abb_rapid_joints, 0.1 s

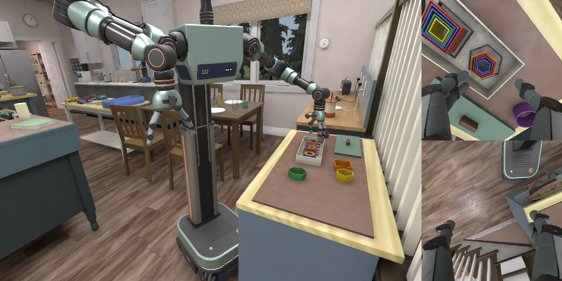R joints -19 111 130 -86 62 133, 363 -369 309, 0 0 -100, 0 100 0, 126, tips 0 -75 146, 12 74 147, -12 74 147. L joints -23 64 89 65 -67 -27, 330 558 82, 0 0 -100, -90 44 0, 81, tips 0 50 146, 12 -48 147, -12 -48 147. Torso joints 842. Base. Camera 968 -616 534, -78 51 -36, 56 82 -5
T_ROB_R: MoveAbsJ [-19.2,111.4,130.0,-86.5,61.8,132.7], vmax, fine, tool0;
T_ROB_R: g_MoveTo 126.1;
T_ROB_R: Set_thumb [0.0,-74.9,145.6];
T_ROB_R: Set_index [11.5,73.7,146.7];
T_ROB_R: Set_middle [-11.5,73.7,146.7];
T_ROB_L: MoveAbsJ [-22.7,64.5,89.1,64.8,-66.9,-27.0], vmax, fine, tool0;
T_ROB_L: g_MoveTo 80.8;
T_ROB_L: Set_thumb [0.0,49.7,145.6];
T_ROB_L: Set_index [11.5,-48.2,146.7];
T_ROB_L: Set_middle [-11.5,-48.1,146.6];
Set_torso [841.5];
Set_base [0.0,0.0,0.0];

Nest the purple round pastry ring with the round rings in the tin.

T_ROB_R: MoveAbsJ [-19.2,111.4,130.0,-86.5,61.7,132.7], vmax, fine, tool0;
T_ROB_R: Set_index [11.5,73.6,146.8];
T_ROB_R: Set_middle [-11.5,73.6,146.8];
T_ROB_L: MoveAbsJ [-23.8,68.0,80.8,72.2,-63.1,-28.2], vmax, fine, tool0;
T_ROB_L: g_MoveTo 82.7;
T_ROB_L: Set_thumb [0.0,50.8,145.5];
T_ROB_L: Set_index [11.5,-49.1,146.5];
T_ROB_L: Set_middle [-11.5,-49.0,146.4];
Set_base [0.0,-0.2,0.0];
